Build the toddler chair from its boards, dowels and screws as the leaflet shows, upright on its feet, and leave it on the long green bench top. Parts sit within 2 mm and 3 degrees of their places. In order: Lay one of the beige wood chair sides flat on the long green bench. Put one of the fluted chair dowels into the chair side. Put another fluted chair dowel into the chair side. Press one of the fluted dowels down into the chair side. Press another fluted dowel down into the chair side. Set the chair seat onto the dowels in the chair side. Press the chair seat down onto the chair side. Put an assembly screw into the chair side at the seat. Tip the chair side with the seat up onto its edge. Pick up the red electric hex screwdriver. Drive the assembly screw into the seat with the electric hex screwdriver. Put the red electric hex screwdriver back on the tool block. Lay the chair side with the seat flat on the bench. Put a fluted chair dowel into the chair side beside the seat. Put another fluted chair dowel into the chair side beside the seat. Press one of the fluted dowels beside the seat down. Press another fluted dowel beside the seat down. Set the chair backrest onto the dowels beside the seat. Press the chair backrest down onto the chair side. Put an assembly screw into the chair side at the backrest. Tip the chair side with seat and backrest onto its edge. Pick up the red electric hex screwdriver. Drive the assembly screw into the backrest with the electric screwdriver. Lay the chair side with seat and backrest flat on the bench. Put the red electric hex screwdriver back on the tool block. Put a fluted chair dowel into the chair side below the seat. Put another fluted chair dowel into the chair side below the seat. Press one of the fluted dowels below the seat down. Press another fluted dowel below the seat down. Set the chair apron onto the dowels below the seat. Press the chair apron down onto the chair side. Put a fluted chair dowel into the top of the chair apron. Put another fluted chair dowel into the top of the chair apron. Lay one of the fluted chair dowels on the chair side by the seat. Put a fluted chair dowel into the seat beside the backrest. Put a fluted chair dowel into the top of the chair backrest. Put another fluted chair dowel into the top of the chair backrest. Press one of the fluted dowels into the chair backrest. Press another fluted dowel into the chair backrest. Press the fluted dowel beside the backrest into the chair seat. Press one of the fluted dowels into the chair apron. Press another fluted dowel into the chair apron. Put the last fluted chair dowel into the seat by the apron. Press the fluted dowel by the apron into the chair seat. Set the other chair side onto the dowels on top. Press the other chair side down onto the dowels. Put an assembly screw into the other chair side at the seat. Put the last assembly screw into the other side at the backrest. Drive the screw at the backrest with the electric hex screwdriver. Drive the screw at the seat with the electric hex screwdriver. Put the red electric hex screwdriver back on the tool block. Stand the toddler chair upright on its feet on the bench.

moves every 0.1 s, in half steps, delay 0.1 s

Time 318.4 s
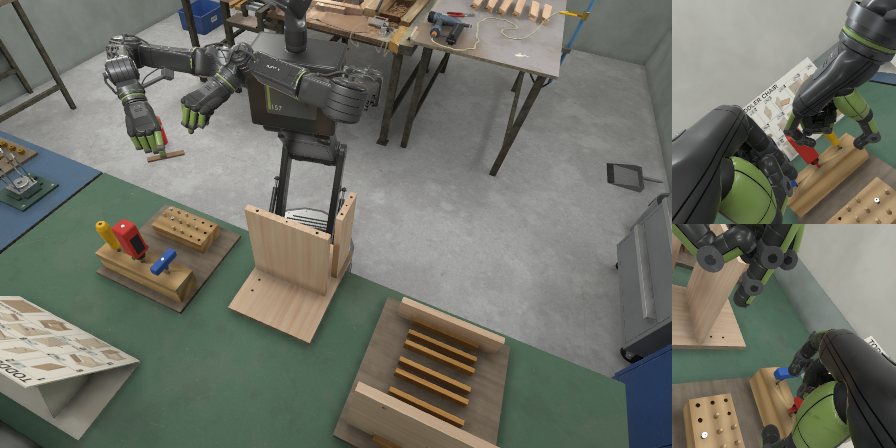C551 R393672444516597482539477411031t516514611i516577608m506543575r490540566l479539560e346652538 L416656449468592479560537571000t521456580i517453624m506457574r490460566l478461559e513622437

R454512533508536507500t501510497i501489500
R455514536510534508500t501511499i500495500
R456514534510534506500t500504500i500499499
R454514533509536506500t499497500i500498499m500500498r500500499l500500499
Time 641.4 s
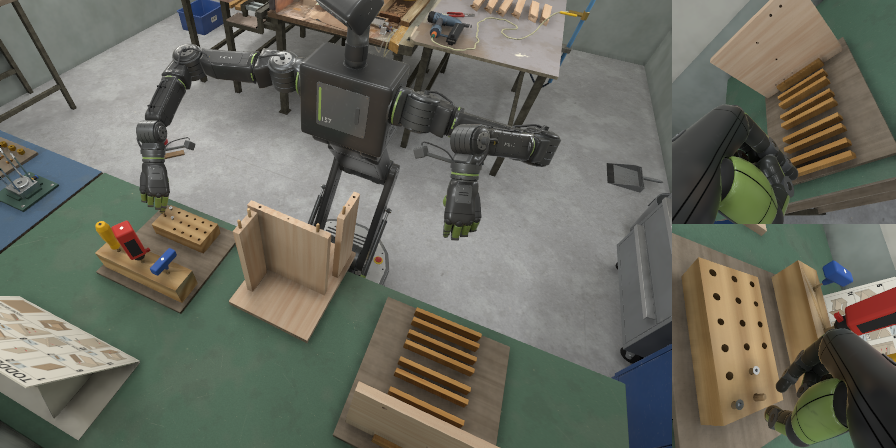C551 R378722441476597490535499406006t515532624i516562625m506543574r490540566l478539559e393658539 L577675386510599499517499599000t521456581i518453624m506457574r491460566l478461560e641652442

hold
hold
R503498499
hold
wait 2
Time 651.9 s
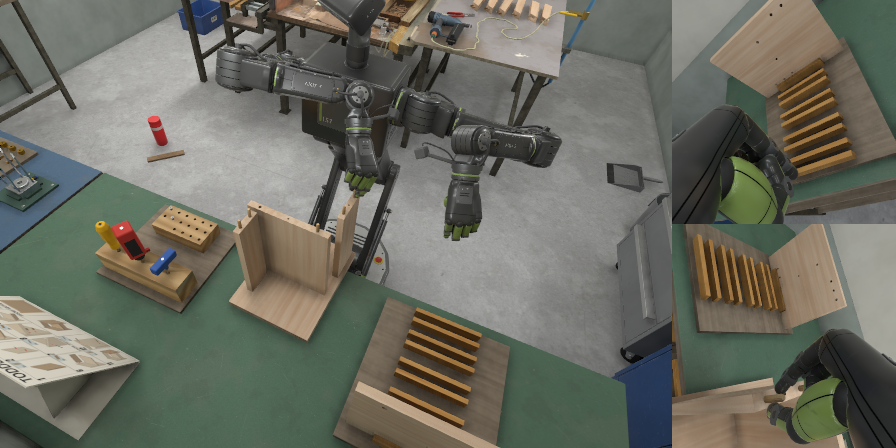C551 R521669413476597490535500406003t515534624i516560625m506545563r490543556l478542551e448616456 L577675385510599499517499599000t521456581i518453624m506457574r491460566l478461560e641652442

Rt500498500i499501500m500499507r500499504l501498505
R499488504t500498500i499501500m500500506r500499503l500499503
R499472504m500500503r500499506l501499505e505482509
R499456502m500498504l501499504e509460521
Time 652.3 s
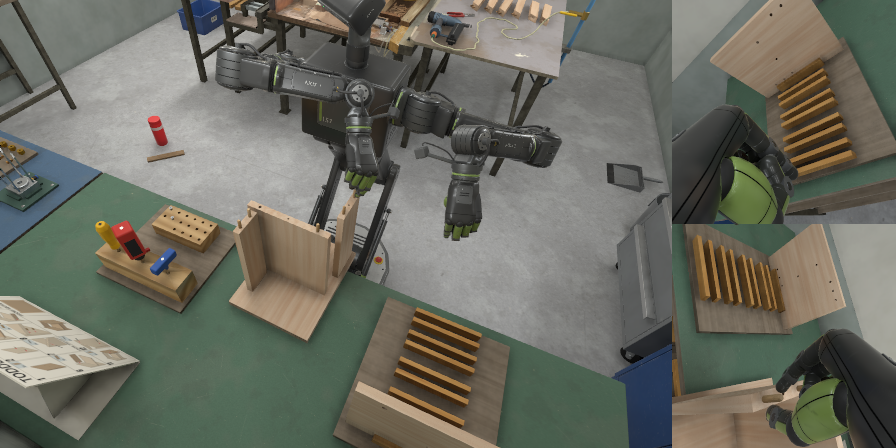C551 R521667413476597490535500406006t515532624i516562625m506544568r490541560l478540555e448616456 L577675386510599499517499599000t521456581i518453624m506457574r491460566l478461560e641652442

R503444503m500498504r500499505e513450527
R502452505m500500505r500500502l500500502e514460523
R500476504m500501502r500500502
R499494504m500501501l500500501
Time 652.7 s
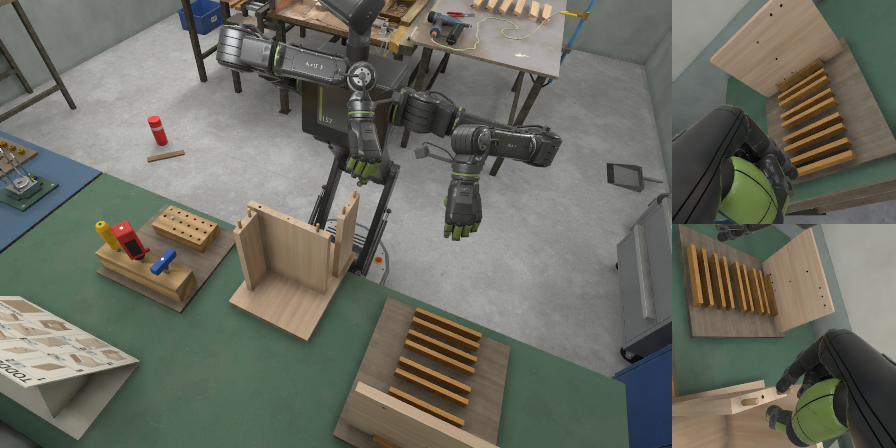C551 R521658414476597490535499406005t515532624i515562625m506543573r490540565l478539559e450607461 L577675386510599499517499599000t521456581i518453624m506457574r491460566l478461560e641652442

Rm500501501
hold
Rt505501501i500504501m500500502
Rt528513497i499523501m499500514r500499505l501500501
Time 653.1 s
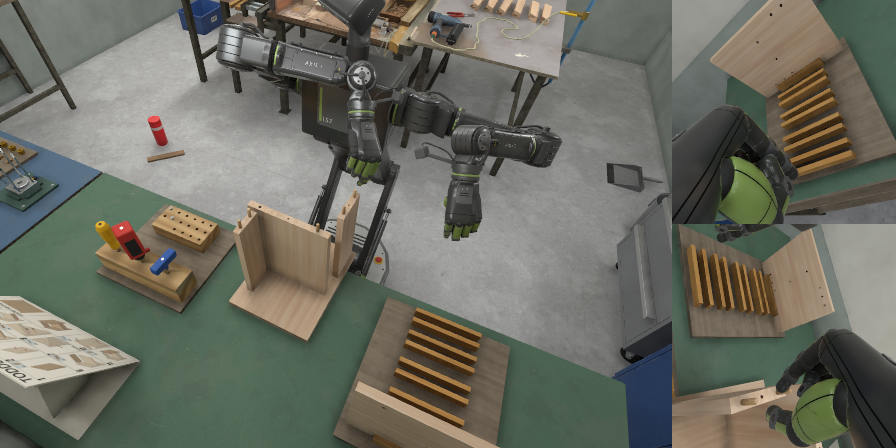C551 R521658414476597490535500406006t515532624i515562625m506544574r490540566l478539560e450607462 L577675385510599499517499599000t521456581i518453624m506457574r491460566l478461560e641652442

Rt546530485i501553493m497529545r499507532l500500516
Rt544546468i505567478m495582543r495547553l493522540
Rt519553458i509550476m497600512r493592532l483564536
Rt495543465i509527480m501573484r494590499l481577509
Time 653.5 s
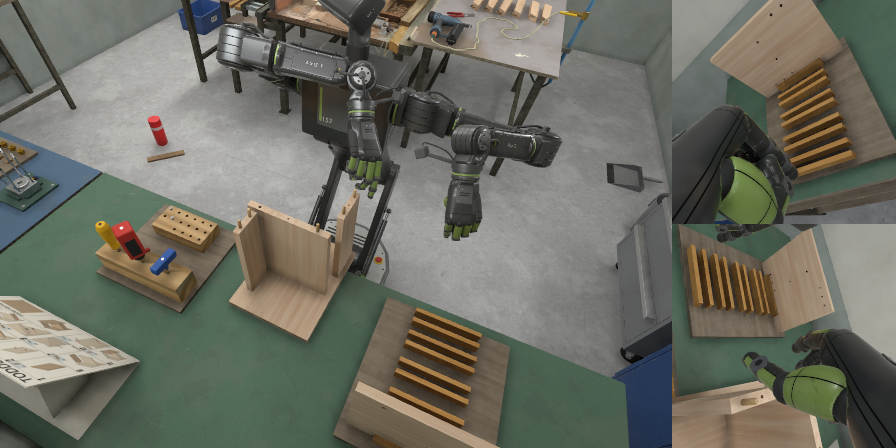C551 R521658414476597490535500406028t567569602i518625613m502599627r487566616l476549592e450607462 L577675386510599499517499599000t521456581i518453624m506457574r491460566l478461560e641652442

Rt491524480i507510490r498552481l486555488
Rt495507494i502501500m502506495r500514491l496517490
Rt499492506i495478518m500479513r500494504l499502498
Rt493478513i491445529m500432516r502455517l502481510
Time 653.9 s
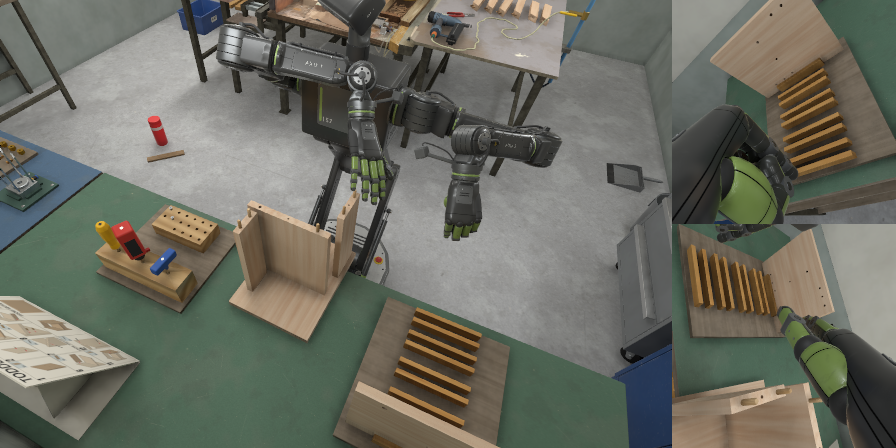C551 R521658414476597490535500406027t561601576i525640602m504647608r483638604l459616592e450607462 L577675386510599499517499599000t521456581i518453624m506457574r491460566l478461560e641652442

Rt482466512i492421521m501405482r505414496l512442506
Rt470459501i498433506m502426454r507418459l518427477
Rt472465493i501462497m502468456r505454447l514448459
Rt481477495l508483467
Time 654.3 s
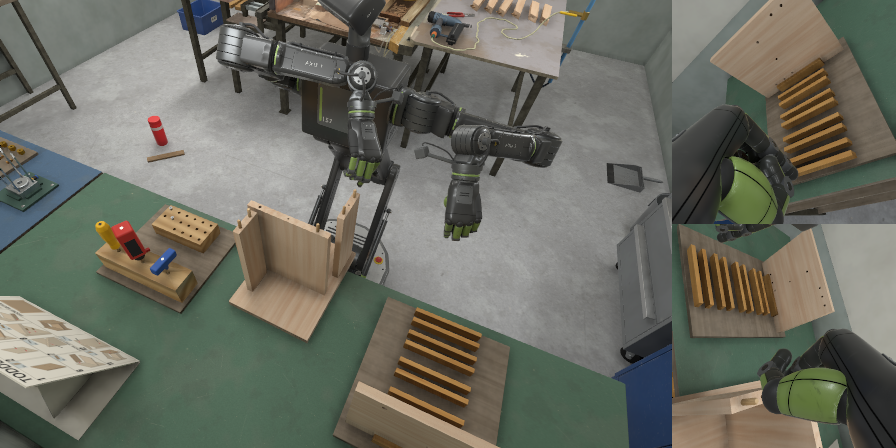C551 R521658414476597490535500406000t536561587i517556627m505546587r489543587l472544585e450607462 L577675386510599499517499599000t521456581i518453624m506457574r491460566l478461560e641652442

Rt491492495i500497499m500499494l503498488
Rt496498497i500497499m500500497l501500495
R497498503496504494500t498499498m500500498l500501496
R495498507489510480500t498498499l500501497
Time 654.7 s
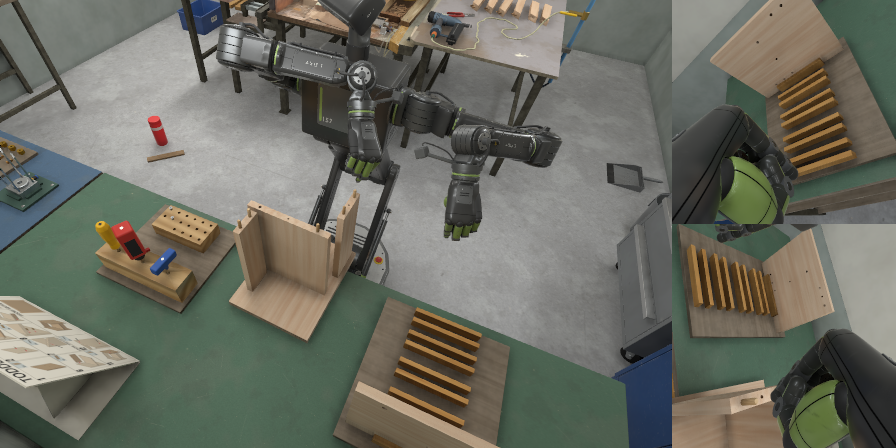C551 R521658414476597490535499406000t523546581i517549625m506544575r490540567l478538562e450607462 L577675386510599499517499599000t521456581i518453624m506457574r491460566l478461560e641652442

R493498508485514472500i500499500
R490498509484514470500
R492500510482514469500
R492502510482514469500
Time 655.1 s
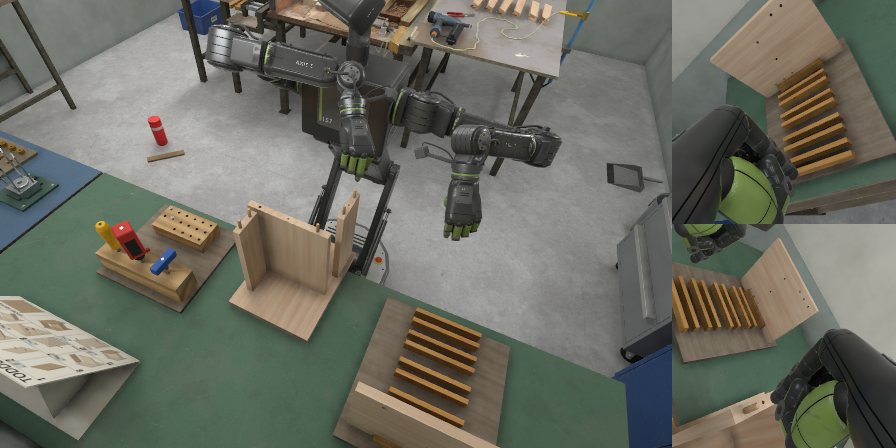C551 R521658414494598480524482404000t521544581i517548624m506544574r490540567l478539560e443608463 L577675386510599499517499599000t521456581i518453624m506457574r491460566l478461560e641652442

R495510507483514472500e477512504
R497520503486512475500e486516497
R497520503490508483500
R497510503495504491500
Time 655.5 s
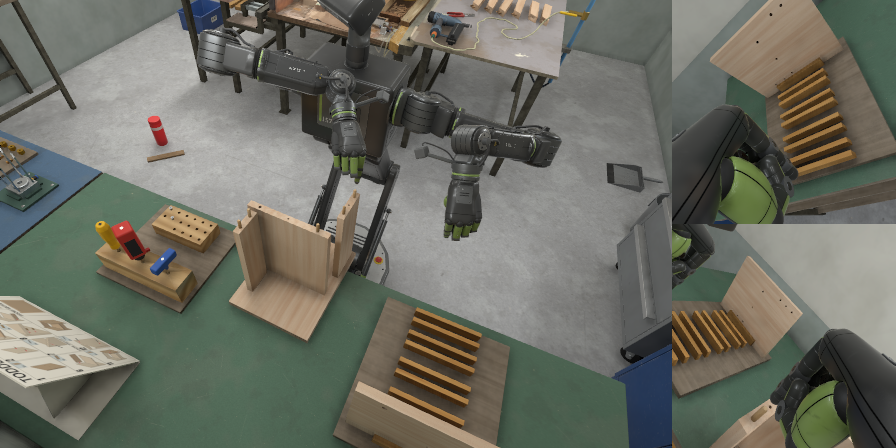C551 R520661414511594469509468406000t521544581i517547624m506544574r490540567l478539560e438611464 L577675386510599499517499599000t521456581i518453624m506457574r491460566l478461560e641652442

hold
hold
hold
R500516504
R500532504
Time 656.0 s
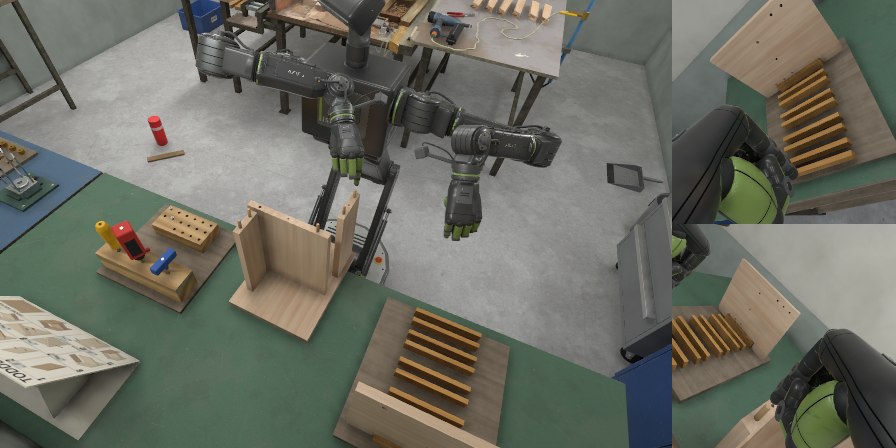C551 R520662414512594467508466406000t521544581i517547624m506544574r490540567l478539560e437613463 L577675386510599499517499599000t521456581i518453624m506457574r491460566l478461560e641652442

R500534504
R499526504
R499532504
R499538502
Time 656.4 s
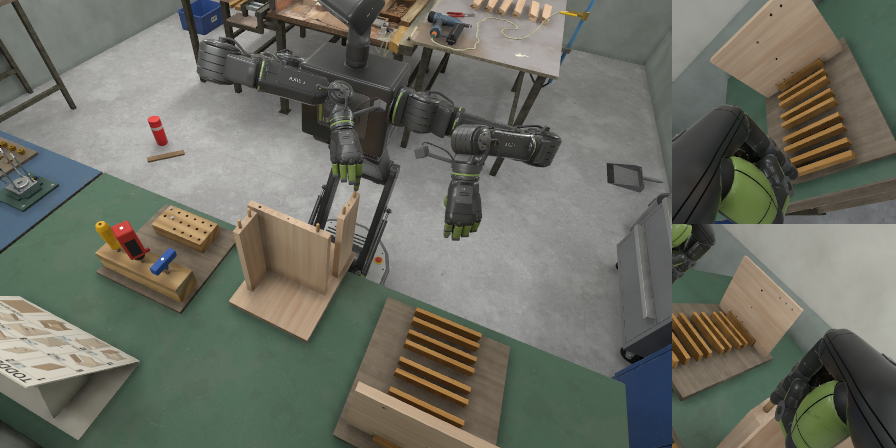C551 R520667414512593466508465407000t521544581i517547624m506544574r490540567l478539560e437616461 L577675386510599499517499599000t521456581i518453624m506457574r491460566l478461560e641652442

R499544502i500501500e507514488
R497548501
R498546499i500501501
hold
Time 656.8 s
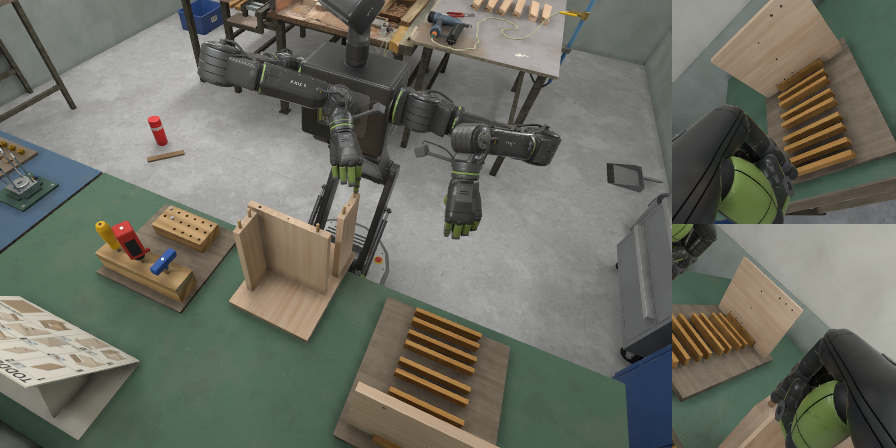C551 R520669415513592464507463407000t521544581i517548625m506544574r490540567l478539560e438617460 L577674386510599499517500599000t521456581i518453624m506457574r491460566l478461560e641652442

hold
Ri500498499
R498536495i500498499
R497514497i501495498
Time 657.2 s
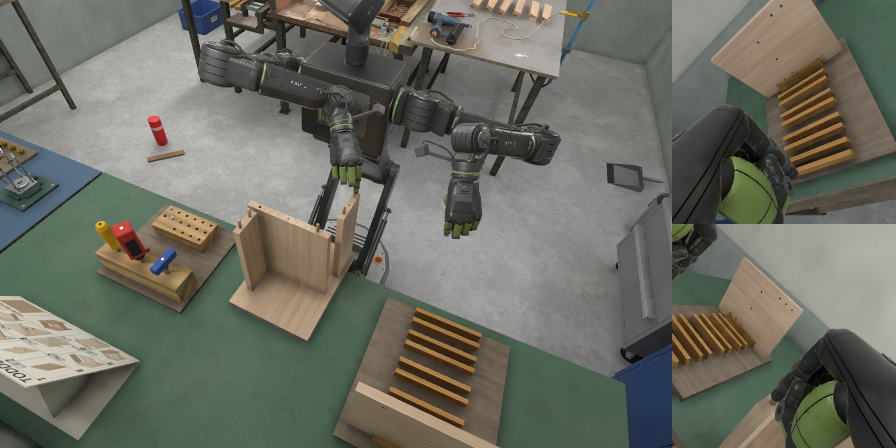C551 R521669415513592463507462408000t521544581i517551625m506544574r490540567l478539560e438617460 L577674387510599499517500599000t521456581i518453624m506457574r491460566l478461560e641652442

R497488497
R497462497i501496499
R497442501i500497499e496470520
R497458507i500499500e500476515
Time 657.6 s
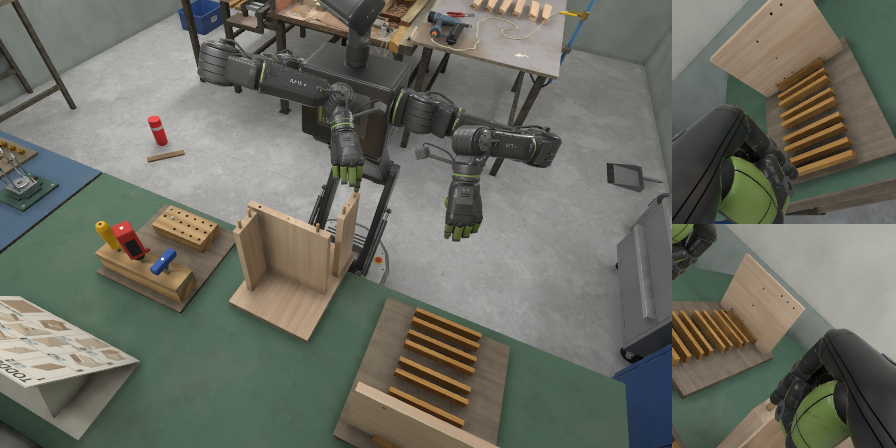C551 R521668414512594467508466406000t521544581i518547624m506544574r490540567l478539560e438615461 L577675385510599499517499599000t521456581i518453624m506457574r491460566l478461560e641652442

Ri500501501
hold
hold
hold
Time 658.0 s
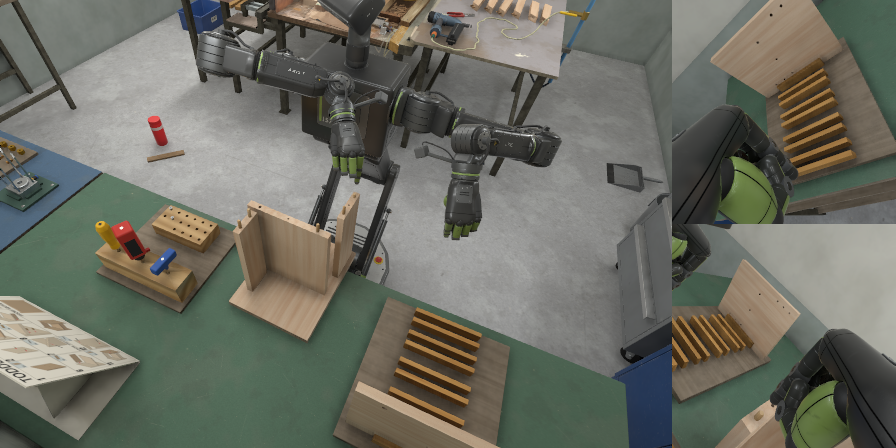C551 R520661415512594467508466406000t521544581i518546624m506544574r490540567l478539560e437612463 L577675386510599499517499599000t521456581i518453624m506457574r491460566l478461560e641652442

hold
R479502466
R461508430
R460518428
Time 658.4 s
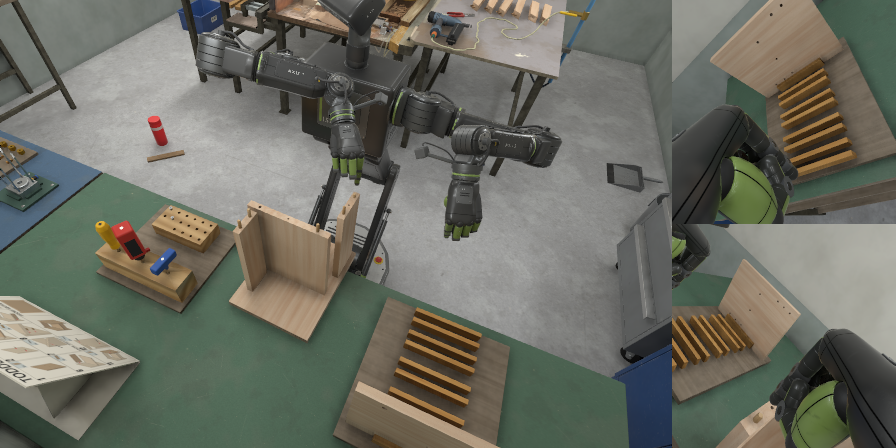C551 R519662411512594467508466406000t521544581i518546624m506544574r490540567l478539560e436614463 L577675386510599499517499599000t521456581i518453624m506457574r491460566l478461560e641652442

R470522447e488524493
R484526474e496516494
R495524496
R500532506
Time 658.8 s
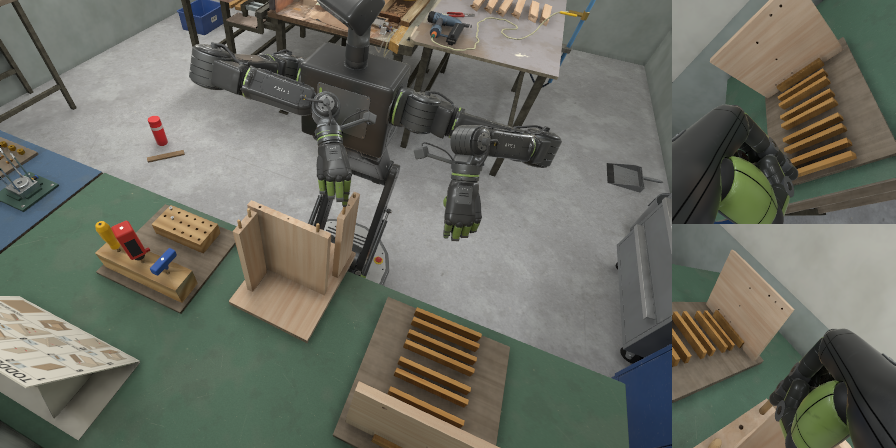C551 R513666399513594467508466406000t521544581i518545624m506544574r490540567l478539560e432619462 L577675385510599499517499599000t521456581i518453624m506457574r491460566l478461560e641652442

R499540504i499502501
R499546502i499502501
R498552499i499502501
R498550499
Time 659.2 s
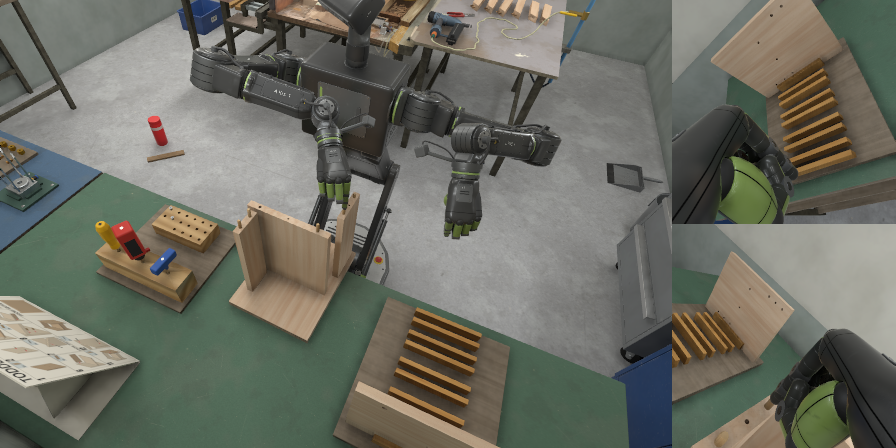C551 R513668400513593465508464407000t521544581i517547624m506544574r490540567l478539560e432622461 L577674386510599499517500599000t521456581i518453624m506457574r491460566l478461560e641652442

hold
hold
hold
R497512497
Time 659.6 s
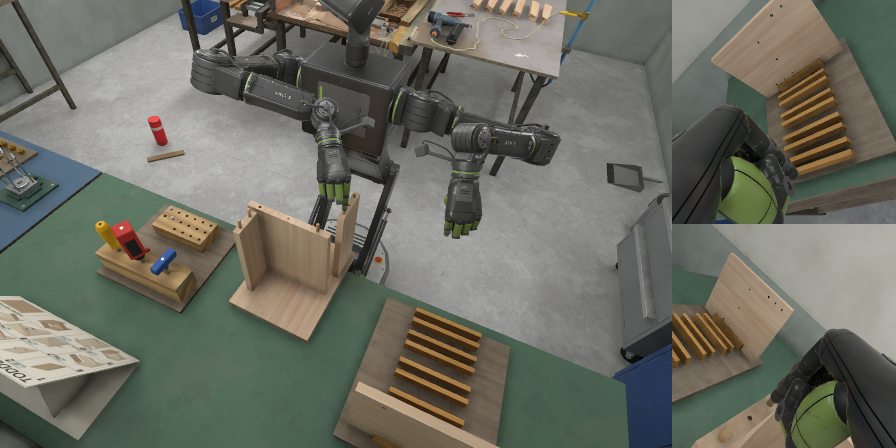C551 R513669400513592464507463408000t521544581i517549625m506544574r490540567l478539560e432623461 L577674387510599499517500599000t521456581i518453624m506457574r491460566l478461560e641652442

R496480494e505476509
R483454483i500499500
R468440477i500499500
R448456464
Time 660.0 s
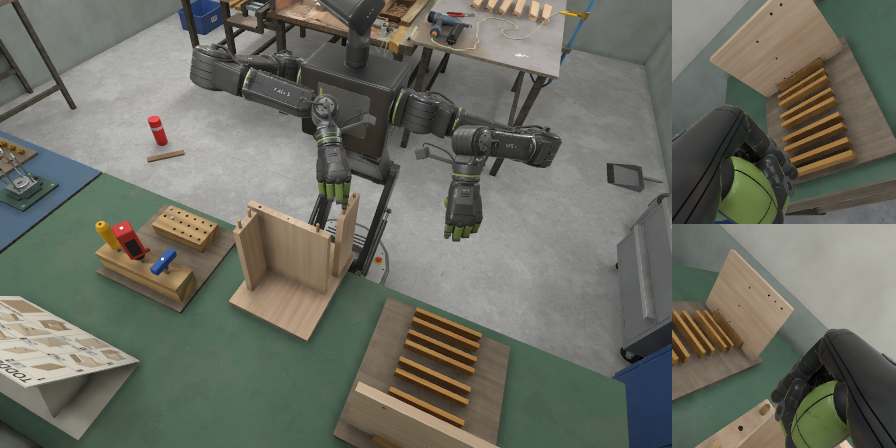C551 R512665397512594467508466406000t521544581i517549625m506544574r490540567l478539560e432619462 L577675385510599499517499599000t521456581i518453624m506457574r491460566l478461560e641652442

R437474453
R442500455
R458518464e487516501
R478516480e494508500
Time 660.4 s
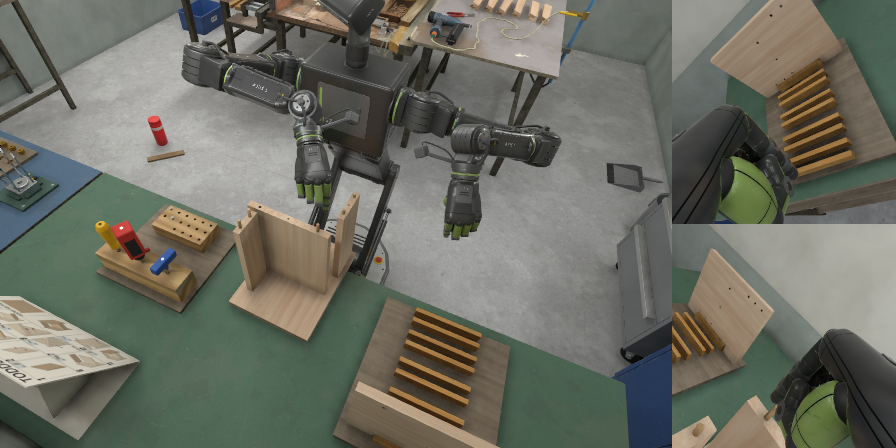C551 R500660389513594468508467406000t521544581i517548625m506544574r490540567l478539560e426621466 L577675386510599499517499599000t521456581i518453624m506457574r491460566l478461560e641652442

hold
hold
hold
hold
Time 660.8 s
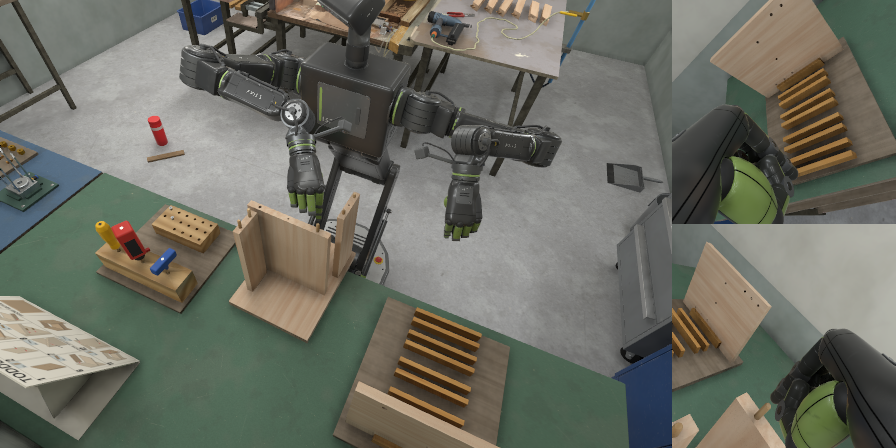C551 R498662386513594468508467406000t521544581i517548625m506544574r490540567l478539560e425622466 L577675386510599499517499599000t521456581i518453624m506457574r491460566l478461560e641652442

hold
R500516500
R503534499
R504536501
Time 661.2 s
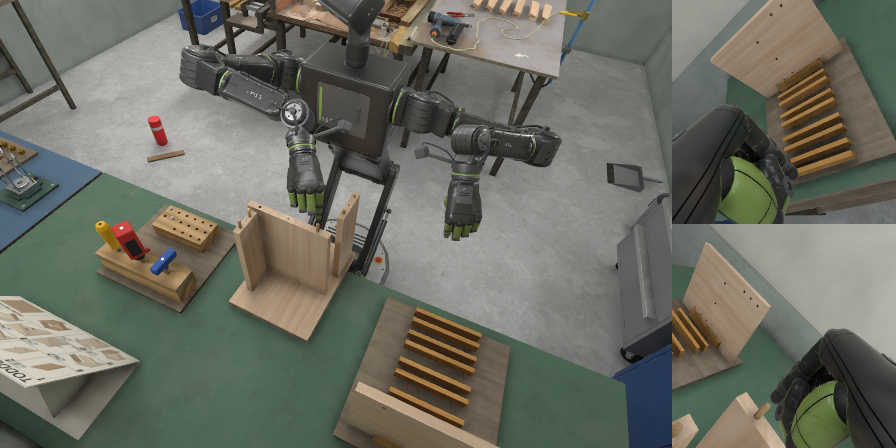C551 R498663385513594467508466406000t521544581i517548625m506544574r490540567l478539560e425623465 L577675386510599499517499599000t521456581i518453624m506457574r491460566l478461560e641652442

R501528503
R500534504
R499542504
R495548502
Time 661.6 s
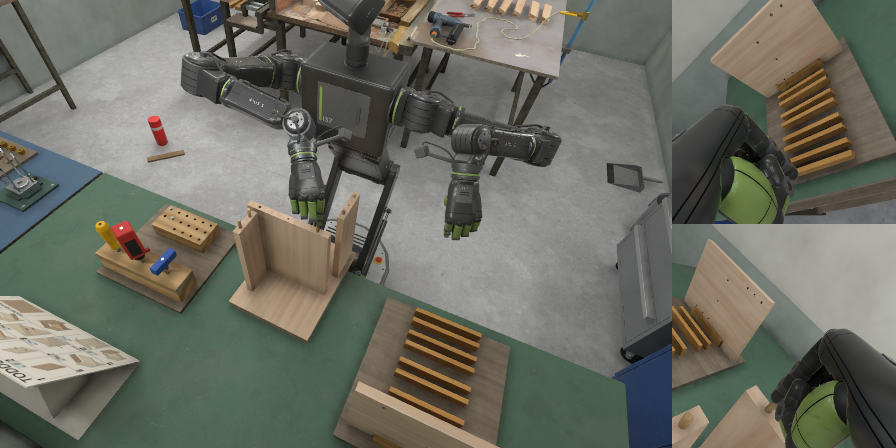C551 R499668385513593466508465407000t521544581i517549625m506544574r490540567l478539560e424626464 L577675386510599499517499599000t521456581i518453624m506457574r491460566l478461560e641652442

R492530499i500501500
R491526501e504506495
Ri500501501
hold
